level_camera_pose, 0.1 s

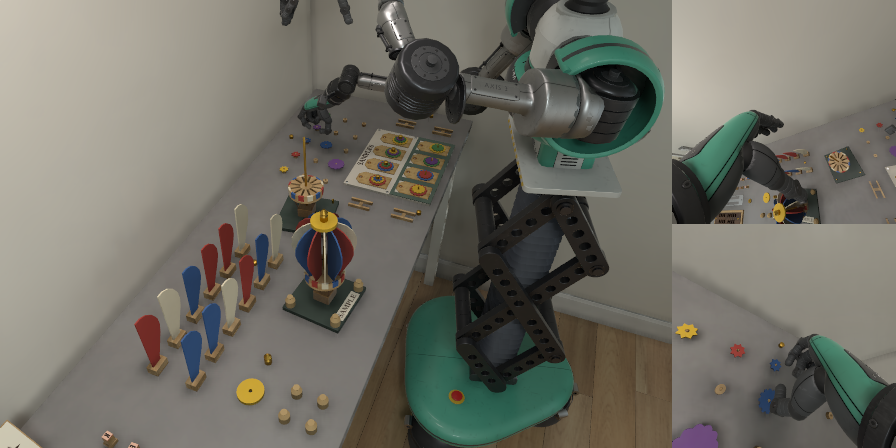R -57 922 1419, 0 100 -2, -83 1 56, 18, tips 17 23 107, 17 70 108, 6 44 74, -10 41 66, -21 39 60. L -33 433 1072, 0 100 0, 99 0 -11, 96, tips 15 12 123, 21 -106 124, 4 -106 125, -13 -107 122, -28 -104 102. Base. Camera 975, 0 68 74, 100 0 0
R486731605500600498417501556018t500500500i500500500m500500500r500500500l500500500 L492608518500600500599500489096t500500500i500500500m500500500r500500500l500500500 B500500500

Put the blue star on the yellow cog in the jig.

R479734608500600499420501560019l501500500
